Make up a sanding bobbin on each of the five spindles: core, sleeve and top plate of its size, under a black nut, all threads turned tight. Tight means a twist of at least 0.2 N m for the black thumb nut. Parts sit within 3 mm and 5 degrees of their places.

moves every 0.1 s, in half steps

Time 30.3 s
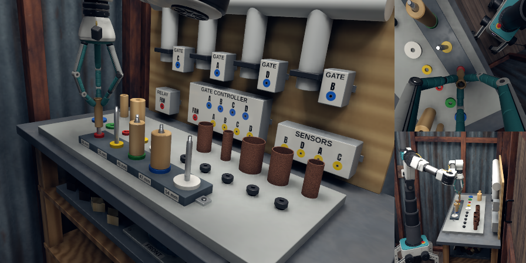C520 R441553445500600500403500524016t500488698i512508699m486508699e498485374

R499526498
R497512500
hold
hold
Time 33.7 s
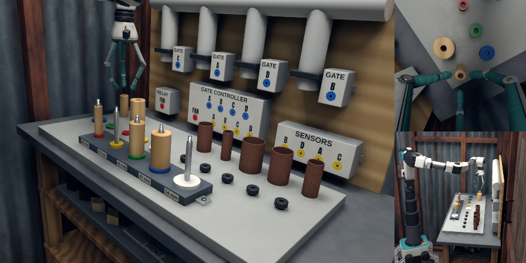C520 R443555511500600500403500524042t500473699i524514699m476513699e460481420

R496544495
R498544497
R498536497
R498524497
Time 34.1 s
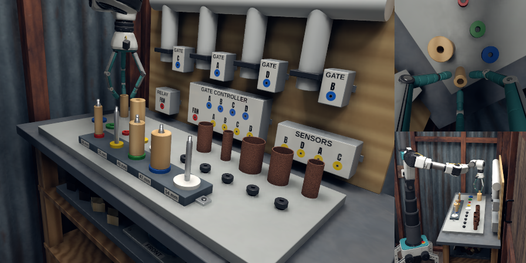C520 R443563510500600500403500524042t500473699i524514699m476513699e459484419

hold
hold
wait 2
Rt500504500i496497500m504498500
hold
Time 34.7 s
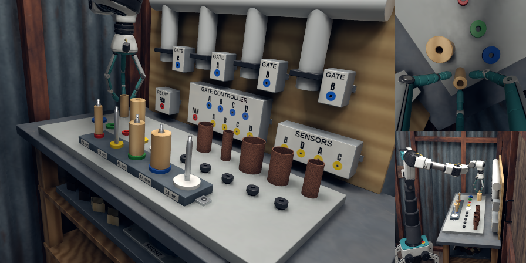C520 R443564510500600500403500524040t500474699i523514699m477513699e459485419

Rm504498500
Rt500504500i496498500m504498500
Ri496498500m504498500
Rt500504500i496498500m504498500
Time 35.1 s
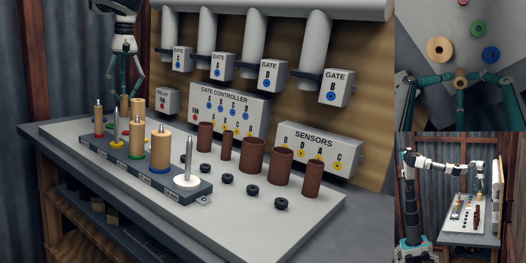C520 R443564510500600500403500524028t500480699i517510699m482510699e459485419

Rt500504500i496498500m504498500
Ri500500501m500501500
Rt500501500i497498499m503498499
Rt500505498i491494496m509495497
Rt500508497i485491494m514491495
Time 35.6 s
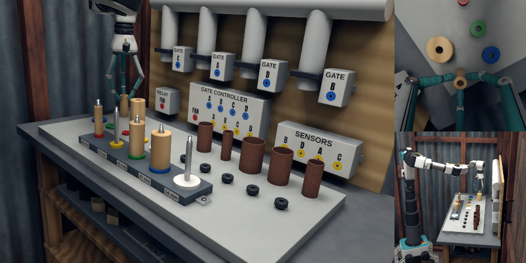C520 R443564510500600500403500524025t500481699i516509699m483509699e459485419

Rt500510497m514492495
R497492500t500509497i487493495
R496480498
R498458494
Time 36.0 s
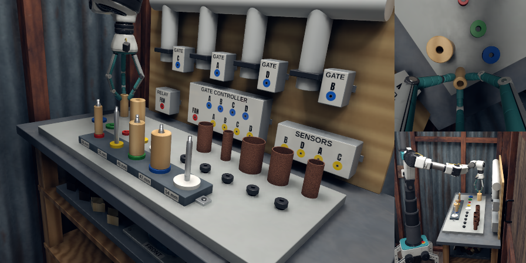C520 R443563510500600500403500524023t500482698i515509699m484509699e459485419

R499432486
R504412468
R506398444e566464464
R511398417e584466446
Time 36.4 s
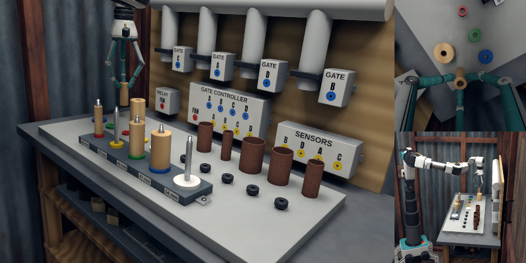C520 R444551507500600500403500524023t500482698i515509699m484509699e465481416

R515408395e592472432
R517424381e591482421
R517438371i487494496m514493495e588488413
R518452365e583492407
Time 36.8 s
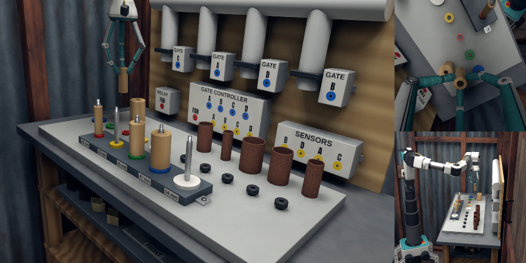C520 R447537489501600501403500524023t500483698i515509699m484509699e481477403

R517462361e578492400
R517470361
R519476360
R519482360
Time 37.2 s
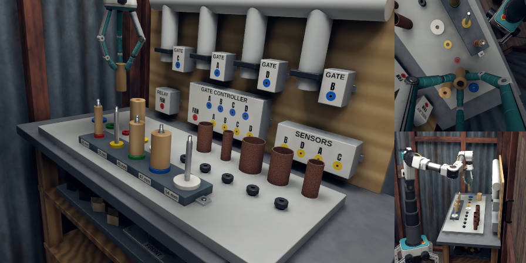C520 R450532466501600501403500524023t500483698i515509699m484509699e494475386

R519488357
R516492364
R515496375
R511500397
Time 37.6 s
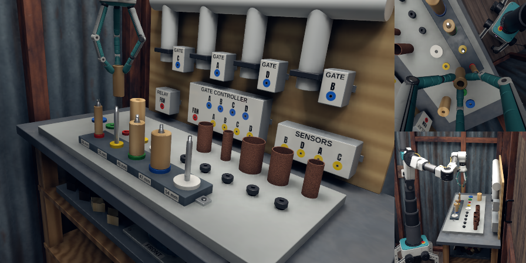C520 R454531443500600501403500524023t500483698i515509699m484509699e502474367

R509502421
R505502446t500508498i486494495m515494495
R502500469
R498498484
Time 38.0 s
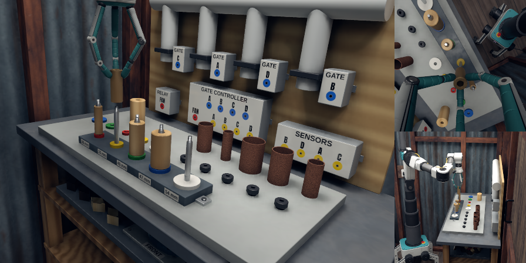C520 R455531432500600500403500524023t500483698i515509699m484509699e505472357

hold
hold
hold
R497502500
R497506500
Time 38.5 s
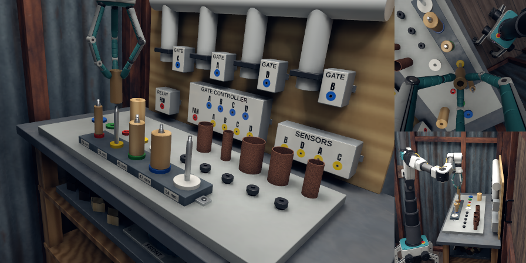C520 R455531431500600500403500524023t500483698i515509699m484509699e505472356

R497514500
R497520500
R496528498
R499536498
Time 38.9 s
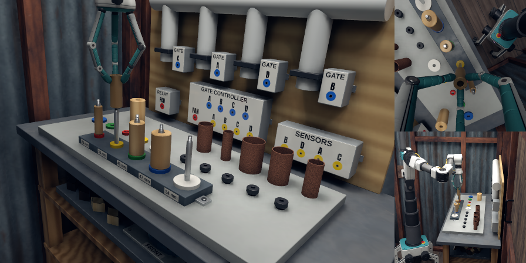C520 R455535432500600500403500524023t500483698i515509699m484509699e505473356

R498548497
R499560498
R498572497e499518486
R498578497e497520490
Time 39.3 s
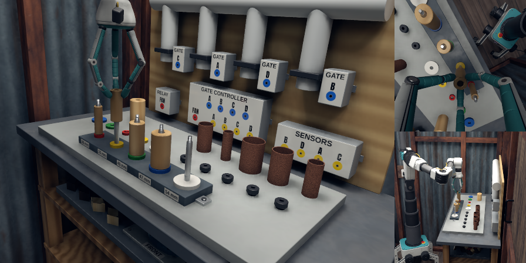C520 R455543431500600500403500524023t500483698i515509699m484509699e505477355

R498572497e499518488
R496558498
R497540500
R497526500
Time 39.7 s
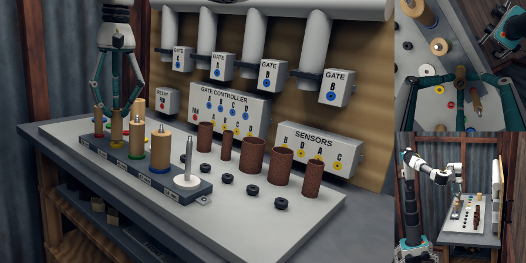C520 R455555431500600500403500524023t500483698i515509699m484509699e504480354

hold
hold
hold
Rt500505498i489495496m511495496
R498494497t500502500i496498499m504498499
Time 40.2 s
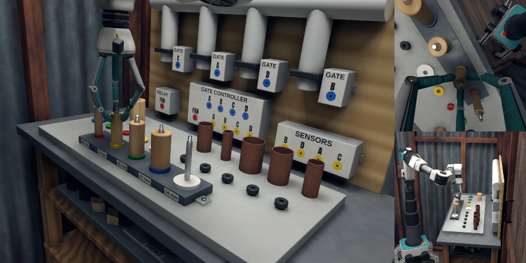C520 R455557431500600500403500524023t500483698i515509699m484509699e504480354

R498484497t500499500i501500500m499500500
R497472502t500499500i501501500m499501500
R498456524t500498500i501501500m499501500
R498448551t500498500i502501500m498501500
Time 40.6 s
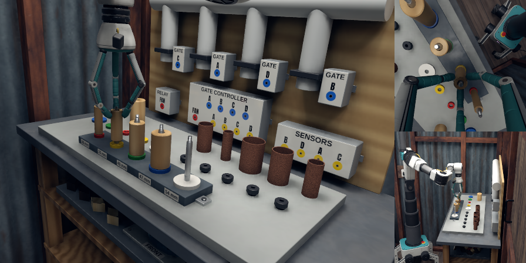C520 R456554432500600500403500524028t500481699i518511699m483510699e504479355

R498454588t500494500i505503500m495503500
R499466617t500488500i509504499m490505500
R498482633t500484501i513507500m487507500
R499492640
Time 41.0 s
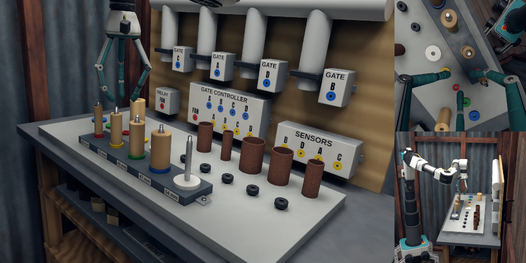C520 R456548449500600500403500524051t500468699i528516699m473515699e500481370

R500502639e453508604
R500508639
R499514637
R499516637
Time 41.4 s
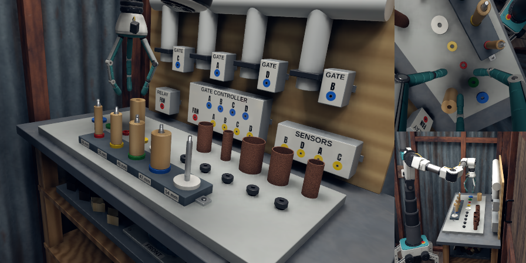C520 R456549470500600499403500524062t500463700i532519699m468518699e491482388

R498518626
R499518610
R500518584
R501514562
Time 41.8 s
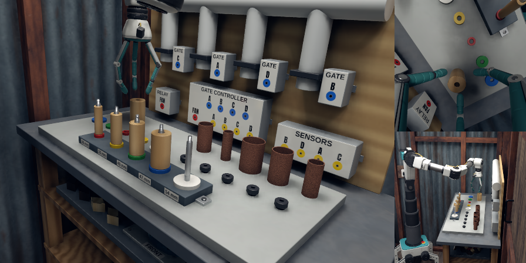C520 R456553492500600499403500524062t500463700i532519699m468518699e479483403

R500510537
R497506520
R498502507
hold
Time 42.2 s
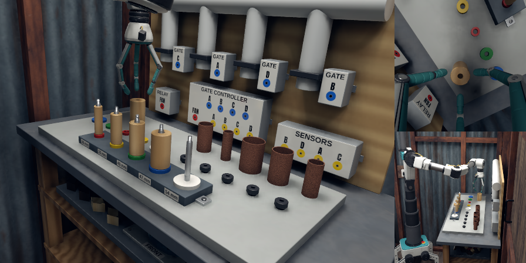C520 R457554498500600500403500524062t500463700i532519699m468518699e475483407

hold
hold
R496512498
R496530498
R496544498
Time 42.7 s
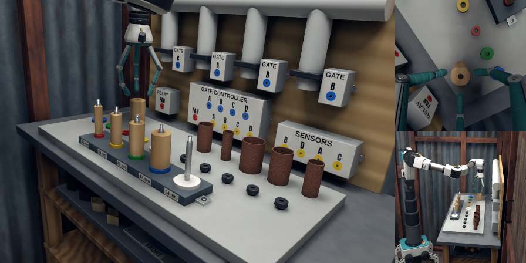C520 R457556498500600500403500524062t500463700i532519699m468518699e475484407

R496546498
R498536497e496510501
R498524497
R499510498
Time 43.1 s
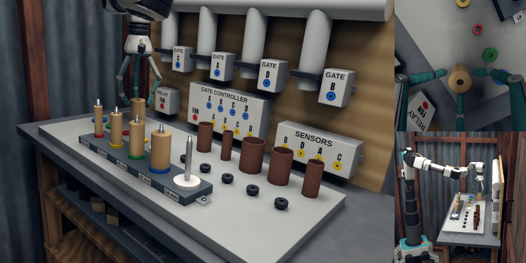C520 R457563497500600500403500524062t500463700i532519699m468518699e475487407

hold
hold
hold
Rt500503500i498499500m502499500
Rt500505500i496497500m504498500
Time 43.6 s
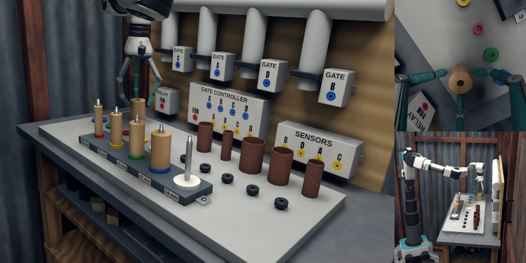C520 R457564497500600500403500524060t500464700i532518699m469518699e475487407

Rt500505500
Rt500505500i496497500m504498500
Rt500505500i496498500m504498500
Rt500505500i495498500m504498500
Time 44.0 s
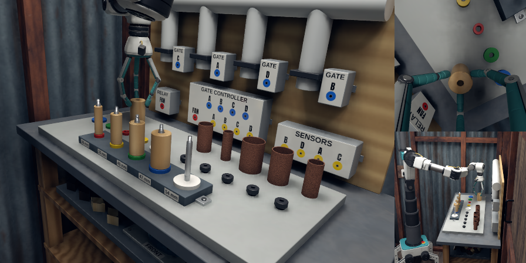C520 R457564497500600500403500524048t500471700i527515700m474515699e475487407

Rt500505500i495498500m504498500
Rt500501500i499500500m500499500
Rt500505499i495496499m505497499
Rt500509497i489493497m511494497
R496496498t500512496i485491495m515491495
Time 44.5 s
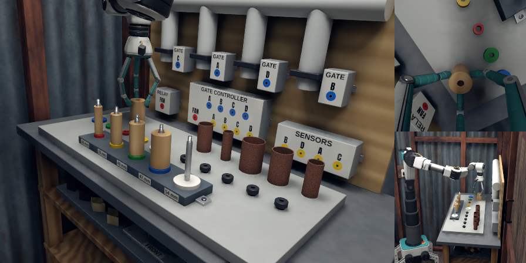C520 R457564497500600500403500524045t500473700i525515700m475515699e475487407

R498488494t500511497
R502478486
R511462467m514492496
R520450446
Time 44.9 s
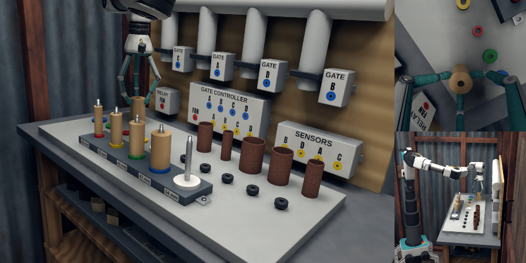C520 R457562496500600500403500524043t500473699i525515699m475514699e477486405

R530442419
R537440401
R541442388
R543444384
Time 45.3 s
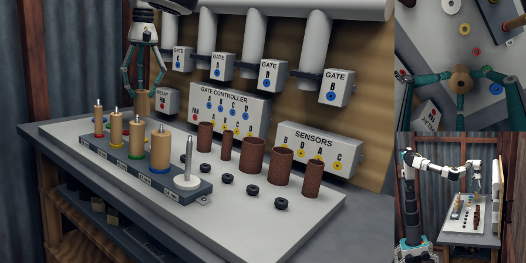C520 R463552481501600501403500524043t500473699i525515699m475514699e488483392

R542448382
R542450382
R544454381
R544456381e549464387
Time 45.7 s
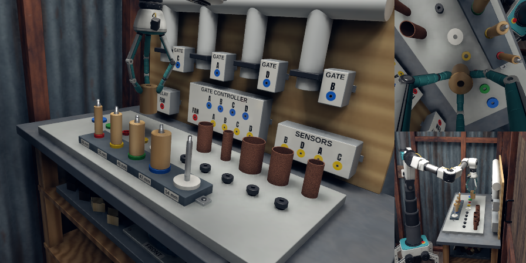C520 R471545462501600501403500524043t500473699i525515699m475514699e499479374

R544458381e542462385
R544458381e535458382
R546462380t500510498m515493496
R544464378
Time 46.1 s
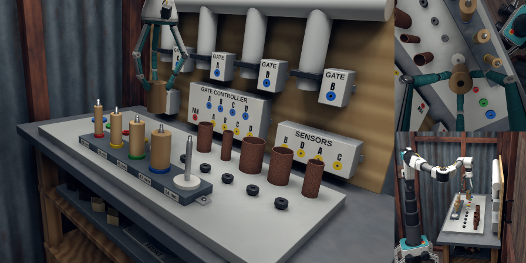C520 R479538442500600501403500524043t500473699i525515699m475515699e505472354

R544468378
R544468378
R546472377
R546474377
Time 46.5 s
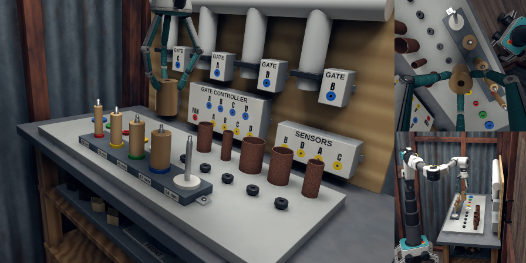C520 R486534424500600501403500524043t500473699i525514699m476515699e507465332

R545478375
R544482378
R540488386e464454377
R537494398
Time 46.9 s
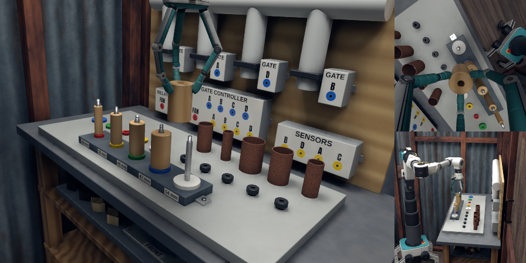C520 R494531404500600501403500524043t500473699i525514699m476515699e503456310

R529498421
R522502442i485493496m514492496
R511502465
R505500479
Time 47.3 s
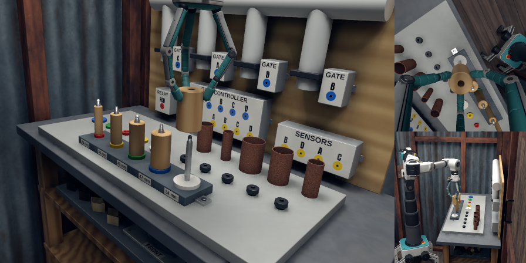C520 R499531390500600500403500524043t500473699i525515699m475515699e498452298

hold
R499498496
hold
hold
hold
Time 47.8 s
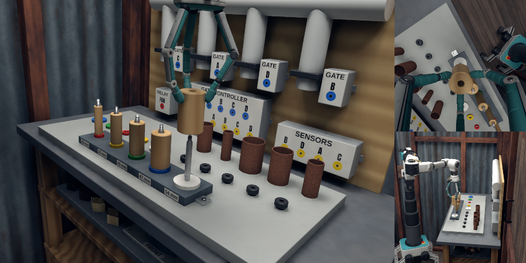C520 R500531389500600500403500524043t500473699i525515699m475515699e497451297

R497500500
R499506498
R499512498
R498520497
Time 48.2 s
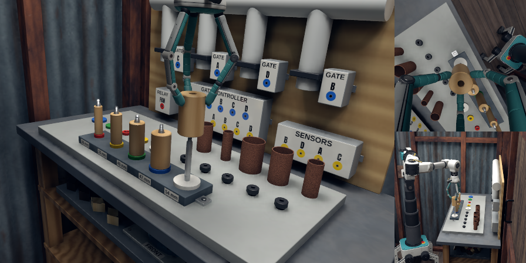C520 R500533389500600500403500524043t500473699i525515699m475515699e497451298

R496526498
R496534498
R497546500
R497560500
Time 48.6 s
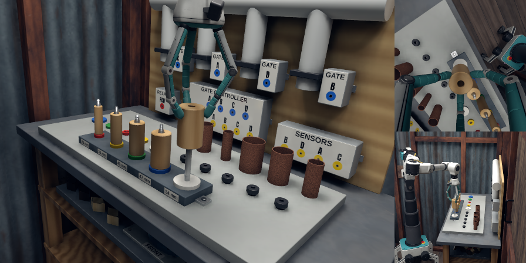C520 R500540389500600500403500524043t500473699i525515699m475515699e498451298

R497572500
R497578500t500509498i485492496m515493496
R497570500
R497556500
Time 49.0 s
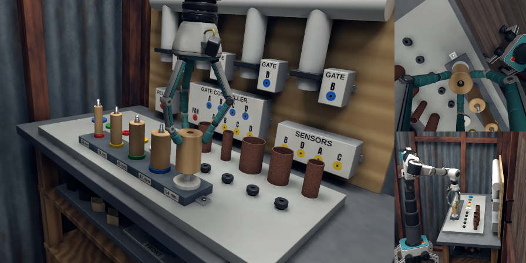C520 R500552389500600500403500524044t500473699i525515699m475515699e499452301

R497538500
R496524498
R497512500
hold
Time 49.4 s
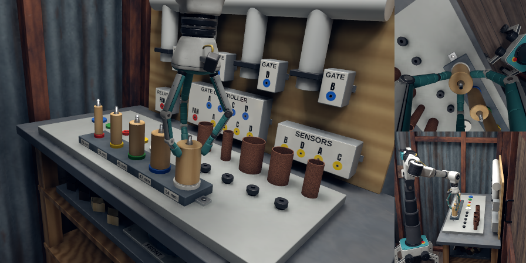C520 R500557389500600500403500524044t500473699i525515699m475515699e500453302

hold
hold
R496496498t500507499i489494497m512495497
R496492498t500502499i496498499m504498499
R496484498t500499500i501500500m499500500
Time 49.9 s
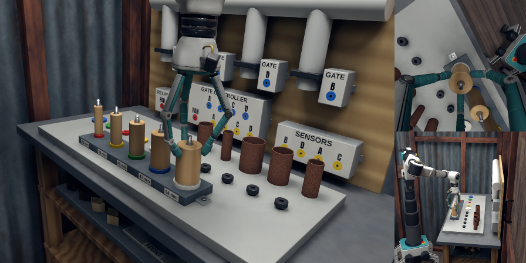C520 R500557389500600500403500524045t500473699i526515699m475515699e500453302

R497472500t500499500i501501500m499501500
R507452502t500498500i501501500m498501500
R520436507t500498500i502501500m498501500
R549436519t500494500i505503500m495503500e501508502
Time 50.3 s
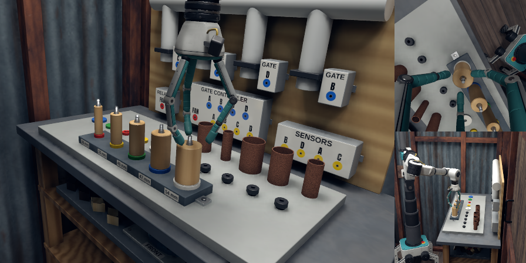C520 R502549390500600500403500524050t500470699i528516699m472516699e499452301

R576448529t500493500m496502500
R597472538
R608494542
R614512543m499500500
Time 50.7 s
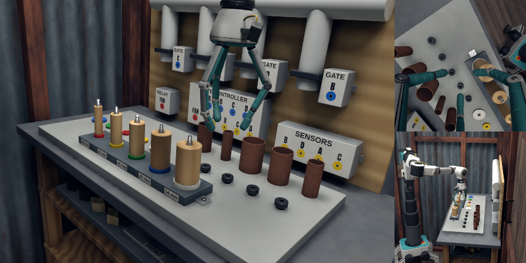C520 R518545396500600500403500524060t500464699i531518699m469518699e501455305

R611522543
R610530541
R607532541
R599532537
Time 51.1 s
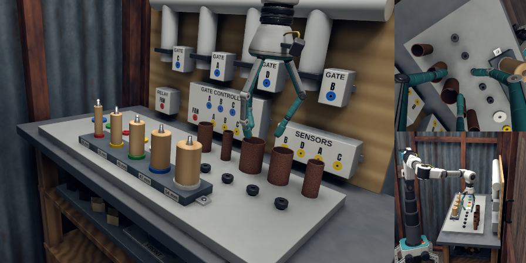C520 R537550403499600500403499524060t500464699i531518699m469518699e505460316

R588526532
R568520525
R550512518
R530506510
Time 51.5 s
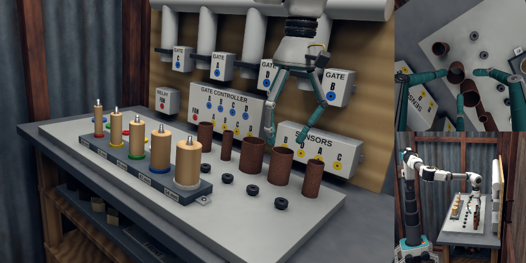C520 R549554407499600500403499524060t500464699i531518699m469518699e506465326

R515502504
R506498501
hold
hold
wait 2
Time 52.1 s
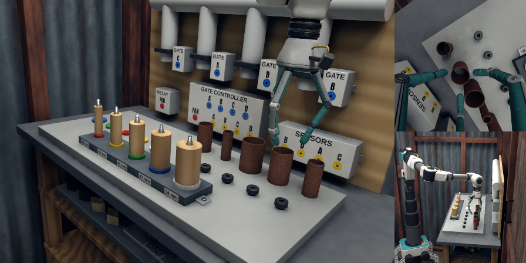C520 R551555408500600500403500524060t500464699i531518699m469518699e506466327

R496512498
R496528498
R496544498
R497544500
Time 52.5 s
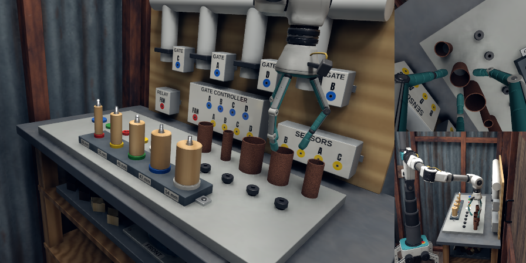C520 R551559408500600500403500524060t500464699i531518699m469518699e506467328

R497536500
R497522500
R496510498
hold
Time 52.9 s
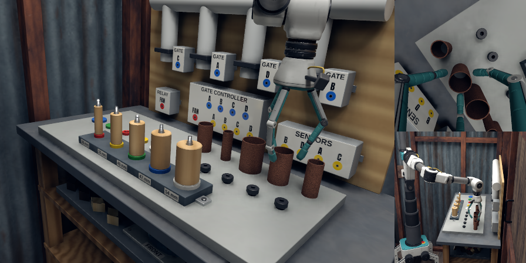C520 R551564408500600500403500524060t500464699i531518699m469518699e507468329

hold
hold
Rt500502500i498498500m502499500
Rt500504500i496497500m504498500
Rt500504500
